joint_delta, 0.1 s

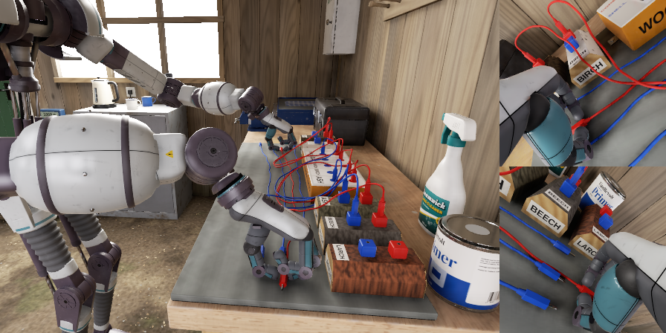R joints 45 53 -47 87 31 -57 37, 760 -452 15, 5 -15 -99, 99 -10 6, 3, tips 24 41 133, 27 75 135, 9 54 93. L joints 45 46 -46 91 26 -63 38, 765 352 15, 6 14 -99, -100 -5 -7, 3, tips 24 -41 133, 27 -75 135, 9 -54 93. Torso joints 567. Base. Camera 741 -882 377, -9 94 -33, 100 9 0

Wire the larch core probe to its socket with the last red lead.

R501499500499500500499498t500503501i500498501m500500500 L501500500500500500499498t500497500i499502500m500500500 B500500500
